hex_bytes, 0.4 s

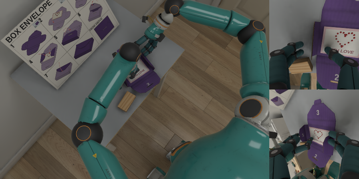R 18 874 432, -54 73 -42, 61 68 40, 72, tips 0 -46 145, 12 44 147, -12 44 147. L -42 922 320, -11 99 -8, 79 14 60, 53, tips 0 35 145, 12 -34 147, -12 -35 147. Base. Camera 1748, 0 96 29, 100 0 0

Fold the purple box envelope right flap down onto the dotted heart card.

8357AD89C7BB75788A6DA8008008008008008008008008008037F87D98008008008A2800800800800800800800800800800800800
